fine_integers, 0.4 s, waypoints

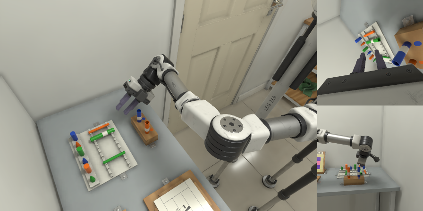R 554 -573 121, 73 -23 -64, -47 51 -72, 28. Base. Camera 865 -164 739, -51 -39 -76, -65 76 5
55394,-57311,12096,-10615,21540,-7708,2804,0,0,0

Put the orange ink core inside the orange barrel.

57976,-59555,10677,-20149,16472,-11069,2804,-43,0,-1
